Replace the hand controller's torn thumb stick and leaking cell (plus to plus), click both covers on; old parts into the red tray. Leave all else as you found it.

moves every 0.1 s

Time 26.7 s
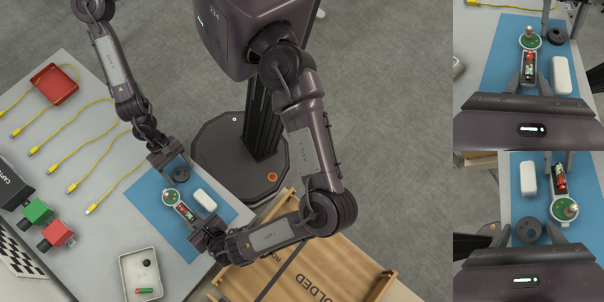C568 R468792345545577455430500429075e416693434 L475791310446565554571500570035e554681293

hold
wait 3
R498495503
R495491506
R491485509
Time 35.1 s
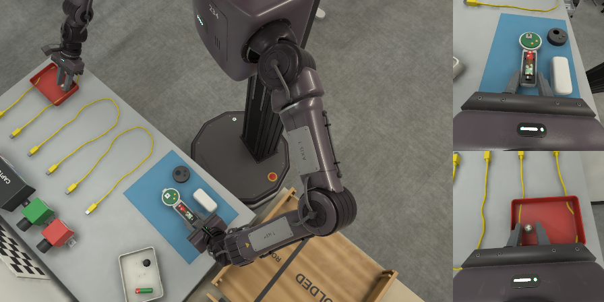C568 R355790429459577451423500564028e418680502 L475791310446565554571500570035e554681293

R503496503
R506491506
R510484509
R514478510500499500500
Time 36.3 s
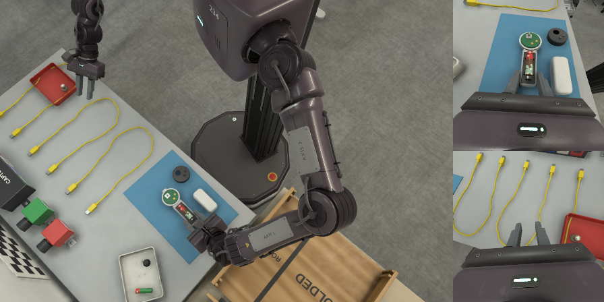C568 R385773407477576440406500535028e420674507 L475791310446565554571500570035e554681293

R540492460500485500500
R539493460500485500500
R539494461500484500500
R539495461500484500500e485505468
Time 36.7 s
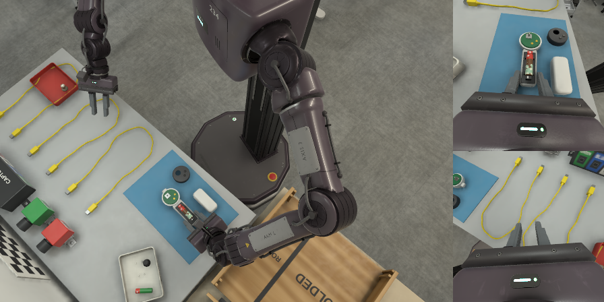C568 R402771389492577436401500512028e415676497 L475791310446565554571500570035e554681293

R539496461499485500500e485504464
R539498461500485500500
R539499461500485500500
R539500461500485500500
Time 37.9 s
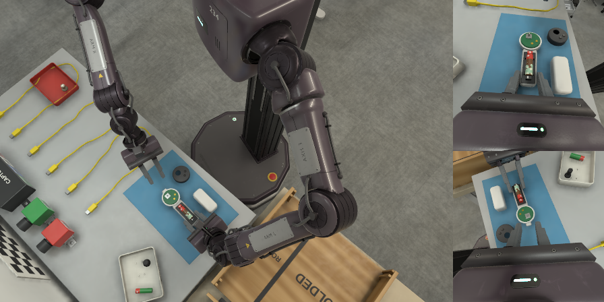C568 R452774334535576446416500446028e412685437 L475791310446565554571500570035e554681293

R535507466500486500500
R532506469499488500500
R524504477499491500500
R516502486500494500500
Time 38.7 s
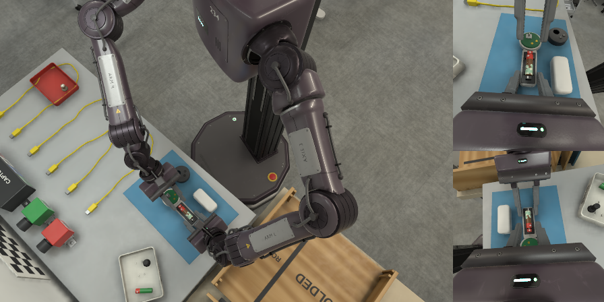C568 R467778318545576454429500430028e424688416 L475791310446565554571500570035e554681293

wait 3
R500499502
hold
R500499502
hold
hold
R502502500
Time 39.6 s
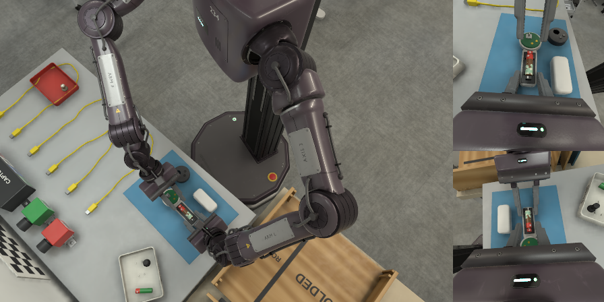C568 R467778318545576454429500430028e424688416 L475791310446565554571500570035e554681293

R505506498500499501500
R509510495
R511514493
R510515493
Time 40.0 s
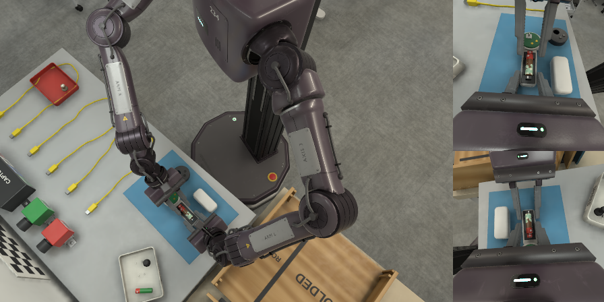C568 R471784315545577455429500429028e429691412 L475791310446565554571500570035e554681293

R508512494499500500500
R506508496
R504505498
hold
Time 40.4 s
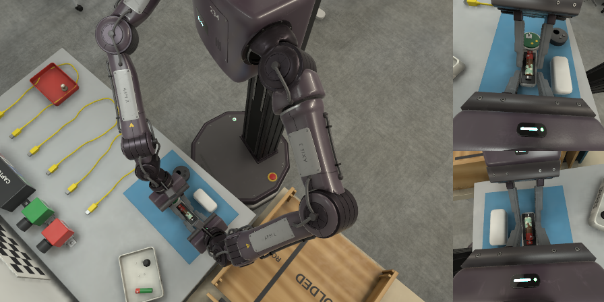C568 R473787312545576454429500429028e434694410 L475791310446565554571500570035e554681293

hold
R500499502500500500471
hold
hold
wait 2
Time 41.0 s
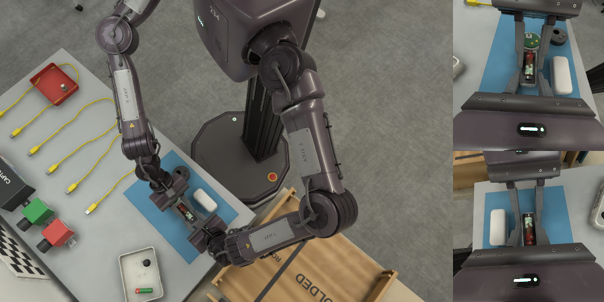C568 R473787312545577454429500429022e434694409 L475791310446565554571500570035e554681293

hold
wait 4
R500498502 L500501502
L500503502
R500496502 L500505502
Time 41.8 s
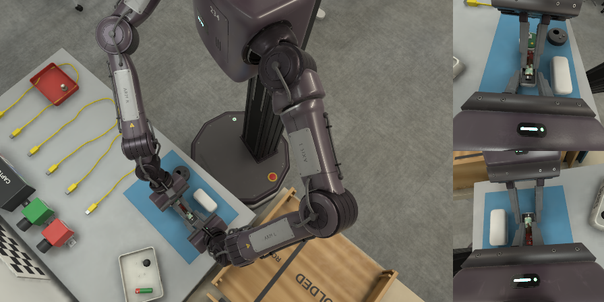C568 R473787312545577454429499429012e434694409 L475791310446564555571500570035e554681293

R500493502 L500506503
R500490501
R500488500
R500485500
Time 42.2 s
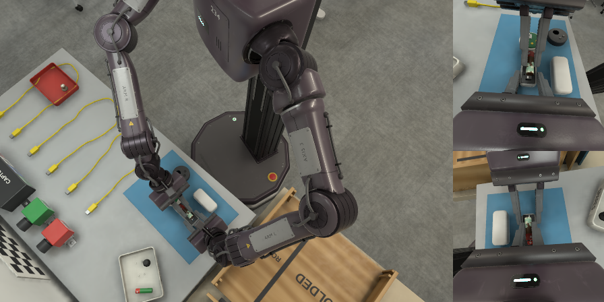C568 R473784312545577454429499429012e433692410 L475791310446564555571500570035e554681293

R499486502
R500489502 L500505502
R500492501 L500503502
L501501502
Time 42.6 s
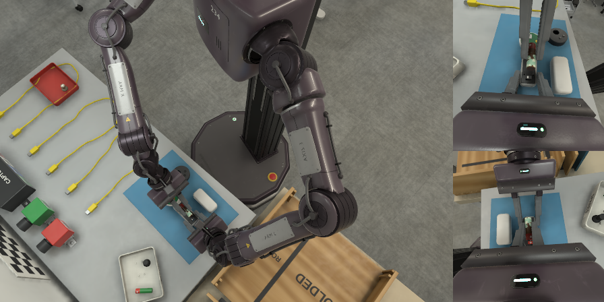C568 R473780312545577454429499429012e430690411 L475791310446564555571500570035e554681293

R500498501 L501500501
hold
hold
hold
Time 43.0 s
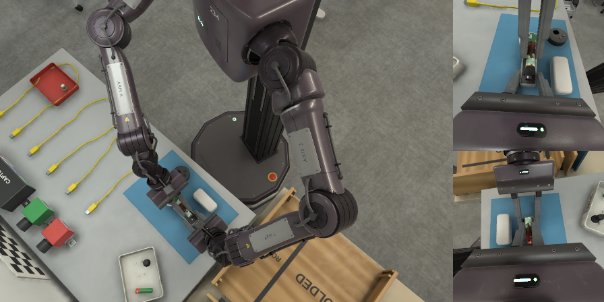C568 R473779312545577454429500429012e430689411 L475791310446564555571500570035e554681293

hold
R495497507500502500500 L501499502499500499518
R487494514500504500500
R477491523500508500500
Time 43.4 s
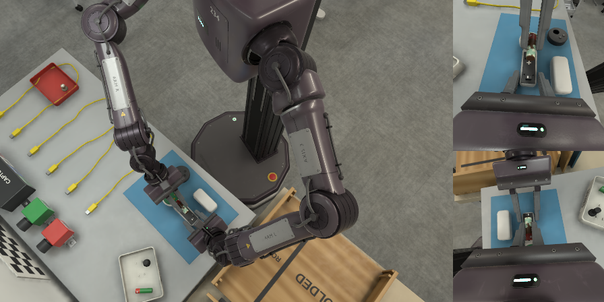C568 R469778316543577452426500433012e426689414 L475791310446565554571500570046e555681293

R468490531500511500500 L500500502
R463491536500512500500
R462493539500513500500
R461494539500514500500
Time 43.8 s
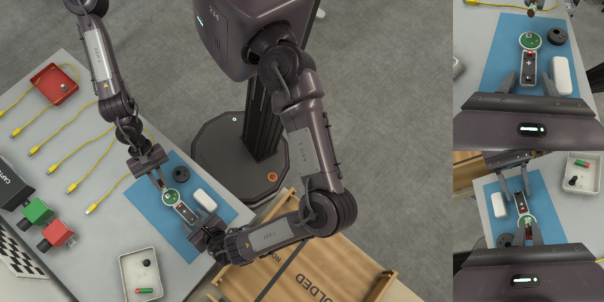C568 R453774332533577445414500449012e413686433 L475791310447565554571500570053e554681293

R461494538500514500500 L502498500
R461494538500514500500 L504496498
R461494538500514500500 L506492495
R460494539499514500500 L510486491500499500500
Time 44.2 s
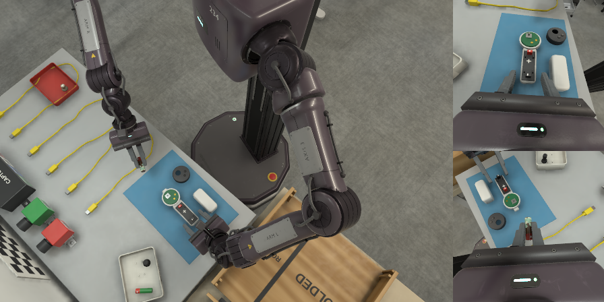C568 R435772349520577439405499469012e407684455 L477789308447565554571500570053e556679293

R460495540500514500500 L511481487500498500479
R460496540500514500500 L507478485499495500500
R460497539500514500500 L500478484499492499500
R460499539500514500500 L490481483499488498500
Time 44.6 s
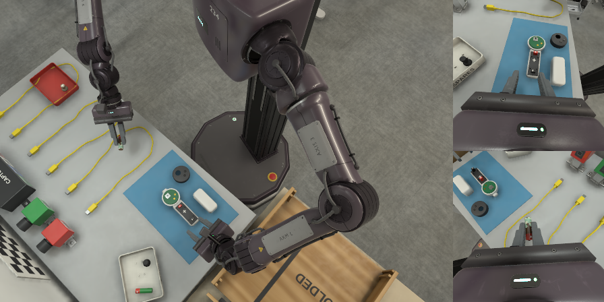C568 R420770365508577436401499488012e408680476 L479781302443566549565500576041e563673294

R459500539500514500500e506490534 L482486483498484497500
R459501539500514500500 L479492483497482497500
R459501539500514500500 L479496483498482497500
R460503540500514500500 L480498483498482497500
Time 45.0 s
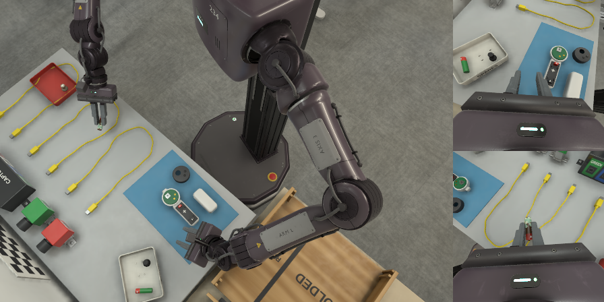C568 R399771385492577436401500512012e412677491 L469777293435571529541500591032e564672295

R459504539500514500500 L480499483498482497500
R459505539500514500500 L479499483499482496500
R459506540500515500500 L479499483499483496500
R459506540500515500500 L480500483499483497500
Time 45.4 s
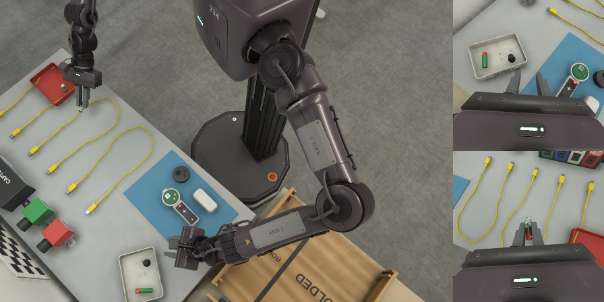C568 R381773402478577440406500534012e417676502 L460777285434575510515500599032e561674294

R460505539500514501500 L480502483499482497500
R460503539500514501500e505497508 L481504484499483496500
R459502540500515500500e504495507 L483505486500485497500
R459503539500515500500 L487505489500488498500e482506496
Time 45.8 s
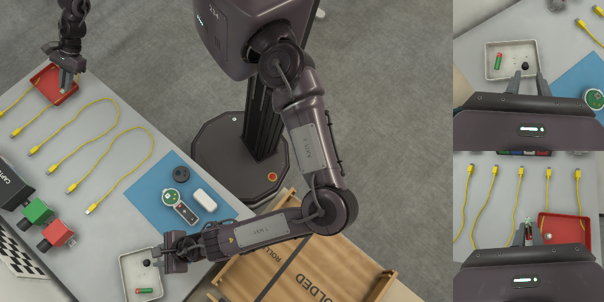C568 R363775420465577446416500554012e420674507 L451779278437578494490500599032e555678293

R461507538500514500500 L493505493500492498500
R464511535500513501500 L496501497
R468515532500512501500 L501501500
R477513524500509500500
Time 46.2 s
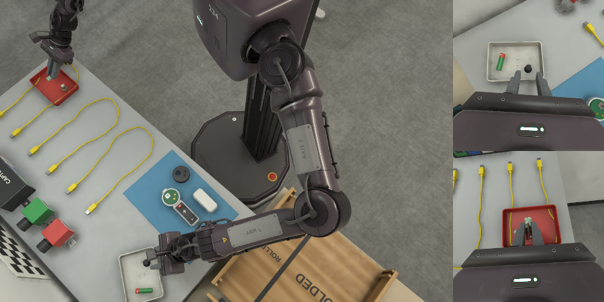C568 R348781435456577453428500569012e421676506 L449780277439578491485500599032e551678292

R485508515500505500500
R494504507
R499500501500501501500
R501499500
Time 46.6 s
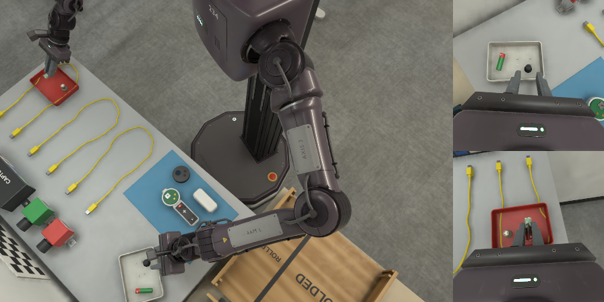C568 R345783438454576455430500571012e420677505 L449780277439578491485500599032e551678292

R502499500500500500500
hold
hold
hold
R501499500 L501500500
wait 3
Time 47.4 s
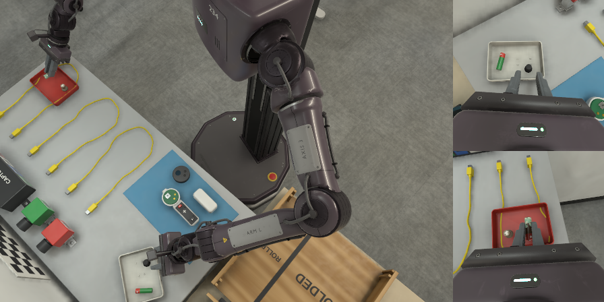C568 R345783438454576455430500571012e420677505 L449780277439578491485500599032e551678292

R501502500 L498502500
R501506500 L495506500
R501511500 L491511499
R501514500 L489515498499500501500
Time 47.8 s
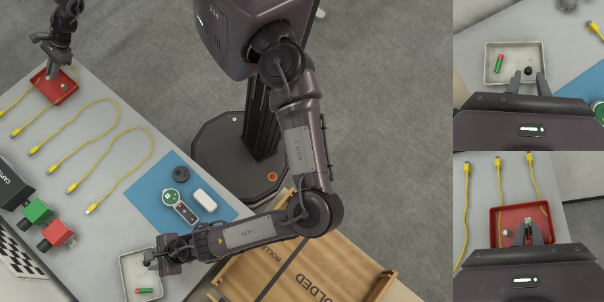C568 R345787438454577455430500571012e419679504 L446784276439578491485500599032e548681292

R501514500 L488515498
R502512501 L490513499
R501506501 L493508499
R501503501 L496504499
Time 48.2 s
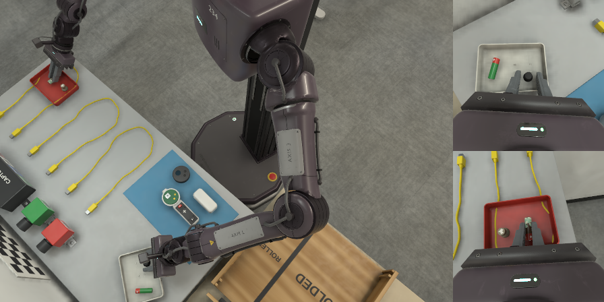C568 R345791438454576455430500571012e419682501 L442789276438578491485500599032e542685292

L499501500
hold
R501499500500500500514 L501500501500500500468
hold
L501499500
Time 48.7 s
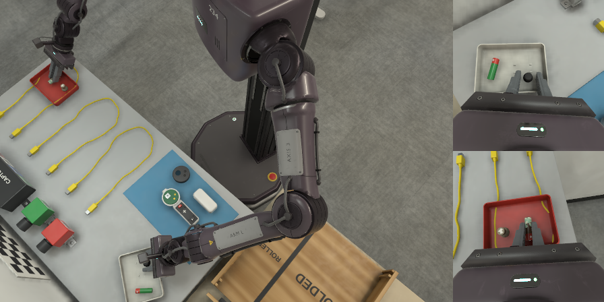C568 R345791438454577455430500571012e418682501 L442790276438578490485500599024e542686292

hold
hold
hold
hold
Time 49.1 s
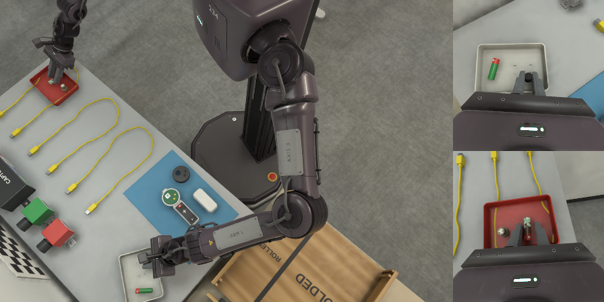C568 R345791438454577455430500571026e418682501 L442790275438578490485500599015e542686292

hold
hold
R503495503 L501494501
R507490505 L501487501
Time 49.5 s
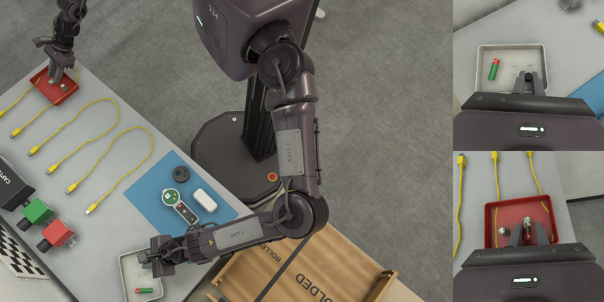C568 R345791438454577455430500571026e419682502 L442789276438578490485500599015e542685292

R511483509 L503478505500503500500
R516478509500498500540 L505473511500506500500
R521476501500495500540 L508473519500510500500
R527477490500492499540 L511478527501515500500
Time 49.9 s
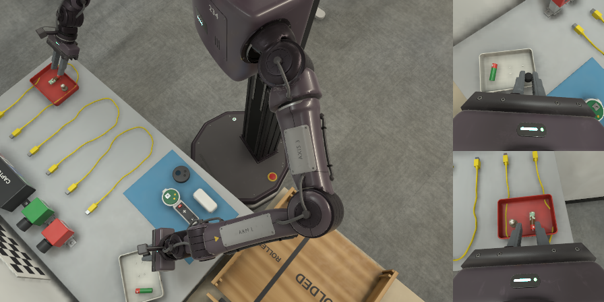C568 R353781439456577453426500568027e423676510 L444777282438578498497501600015e548679291

R533481478500487500540 L512486531501518500500
R538486469500484500540 L512494533500519500500
R541490464500482499500e497497497 L512498533500519500500
R542491463499481499500e494496494 L513500533501518500500
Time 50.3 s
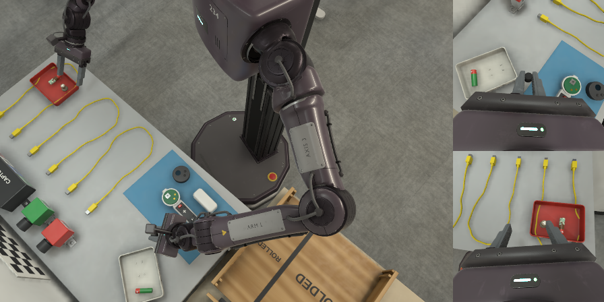C568 R370775425470577444412500547073e425673512 L450775296440578516526500597015e553676292

R542491463499482500500 L513500534501518500500
R542490463500482500500 L513500535500519500500
R542490464500482500500 L513500534500519500500
R541492464500482500500 L513501534500519500500
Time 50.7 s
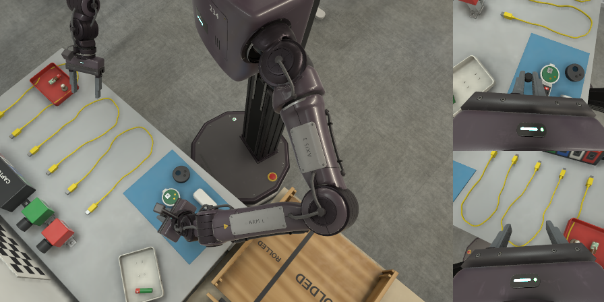C568 R388771408486577437402500521073e422673509 L455775311447578533552500585015e554675292

R541494464500482500500 L512504532500518500500
R542495463500481500500 L511507529501516500500
R542496463500481500500 L509507522501512500500
R542497463500482499500e483504469 L506506515500508500500
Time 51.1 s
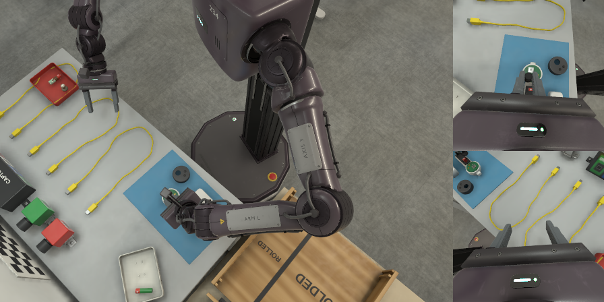C568 R406770391505577436400500492073e416675500 L460778322455578544569500572015e552677292

R542499464500482499500e483505464 L504503508
R541500464500482500500e484505460 L502501502500501500500
R541502465500482500500e486506458
R541503465500482500500e489508455
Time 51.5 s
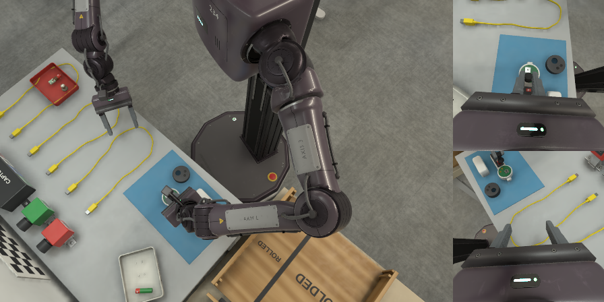C568 R424770374523577440406501465073e409677483 L460779323456578545571500570015e551677292

R541503465500482500500e492508453
R540504465499483500500e495507450
R538505467499484500500e499508451
R534504470500485500500
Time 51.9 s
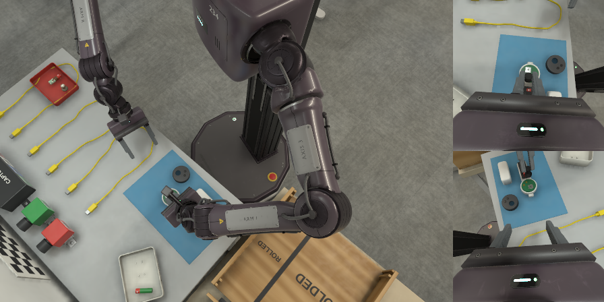C568 R441773358538577448419500442073e406680462 L460779323456578545571500570015e551677292

R526503479500489500500
R517502487500493500500
R508500495
R502499500499499500500
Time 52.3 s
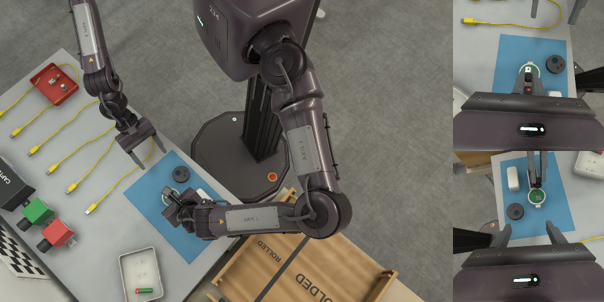C568 R447774352542577452424500435073e407682451 L460779323456578545571500570015e551677292

hold
R500499502500500500500
L500499501
hold
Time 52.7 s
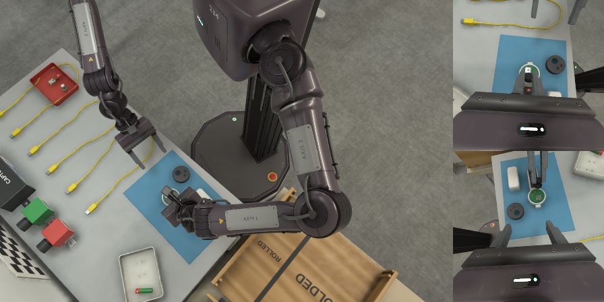C568 R447773353542577452424500434073e407682451 L460779323456578545571500570015e551677292

hold
R500500502
R500500503 L500499502
hold
L500499502
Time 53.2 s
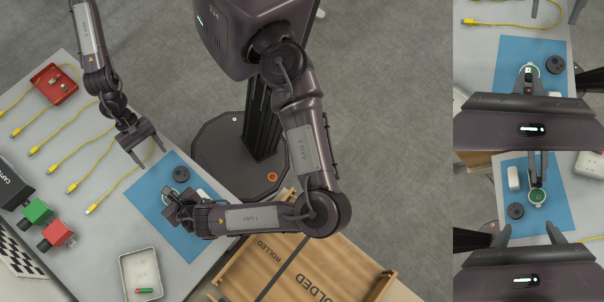C568 R447774353542577452424500434073e407682452 L460779323456578545571500570015e551677292

hold
hold
L498500503
L496500505
L493501508
